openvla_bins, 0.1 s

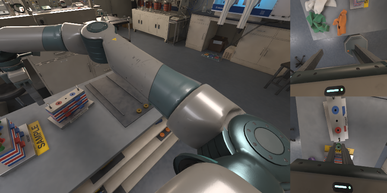R -470 18 568, 0 74 68, 69 49 -54, 21. L -500 207 52, 0 74 67, 73 -47 50, 128. Base. Head -43 42. Camera 570, 0 -74 -67

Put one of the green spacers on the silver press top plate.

130 128 131 128 128 128 20 128 128 128 128 128 128 255 128 128 128 128 128
